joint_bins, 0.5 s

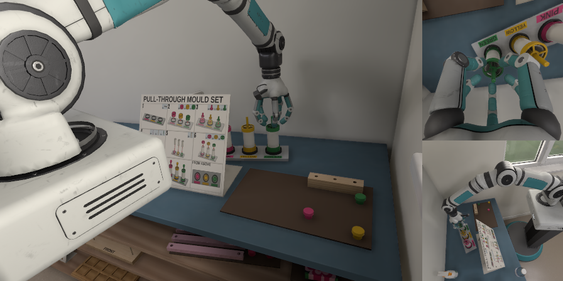R joints -9 65 60 0 56 -34, 740 106 135, -2 0 -100, 73 68 -2, 49, tips 0 -31 145, 30 -10 146, 19 27 146, -20 27 146, -30 -10 146. Torso joints 684. Base. Camera -2 -375 495, 61 67 -42, 68 -72 -13

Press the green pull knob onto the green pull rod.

142 95 162 127 127 119 88 128 126 129 130 127 129 128 128 128 128 128 128 127 127 129 128 128 128 128
